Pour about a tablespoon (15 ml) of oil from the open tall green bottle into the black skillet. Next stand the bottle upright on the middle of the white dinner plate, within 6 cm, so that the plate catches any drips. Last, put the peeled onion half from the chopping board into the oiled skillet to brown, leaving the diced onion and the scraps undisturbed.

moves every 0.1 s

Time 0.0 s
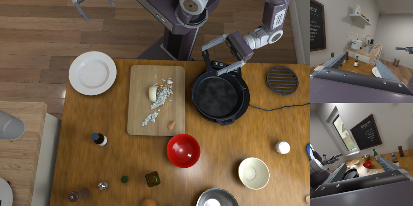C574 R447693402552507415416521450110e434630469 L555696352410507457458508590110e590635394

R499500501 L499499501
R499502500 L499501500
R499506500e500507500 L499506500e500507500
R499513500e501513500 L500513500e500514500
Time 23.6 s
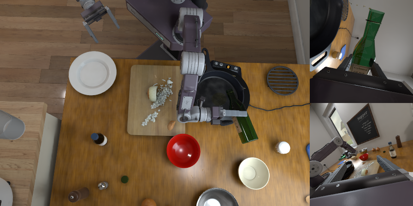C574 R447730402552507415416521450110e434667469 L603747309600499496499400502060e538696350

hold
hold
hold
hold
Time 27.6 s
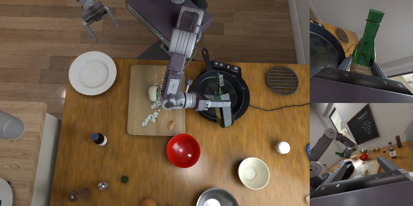C574 R447730402552507415416521450110e434667469 L581740326598520504518425436060e526678363

L455485533521502507500
L455489536521502507500
L454495540520500508500
L455500543519497509500
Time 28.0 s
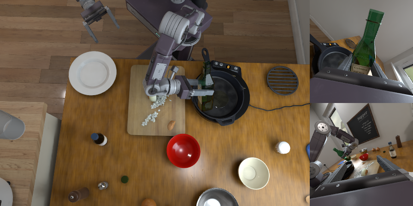C574 R447730402552507415416521450110e434667469 L561736341595529509523451416060e518670373

L456506546518494510500
L458510549516490511500
L460513550513486510500
L461515550511482510500
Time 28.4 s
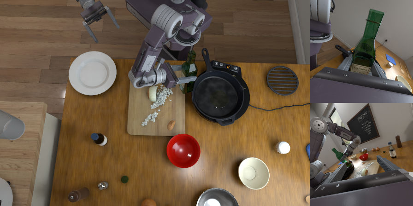C574 R447730402552507415416521450110e434667469 L543740361588539529539477411060e512670378

L461516547509480509500
L461514543507479508500
L461513539506478506500
L461511536505477505500
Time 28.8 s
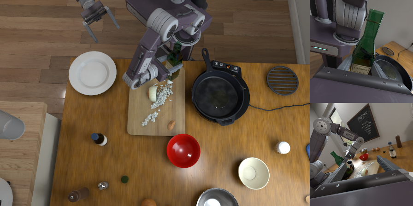C574 R447730402552507415416521450110e434667469 L527747379570543557565492425060e509673376

L461510531505476505500
L460508527504476504500
L458507523504476503500
L457506520504476503500
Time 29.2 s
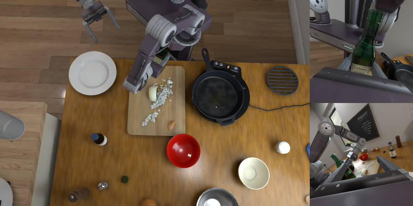C574 R447730402552507415416521450110e434667469 L510751390545542579587501450060e507677372

L456504515504476502500
L455503512504476501500
L454503508504475501500
L453502505504475501500
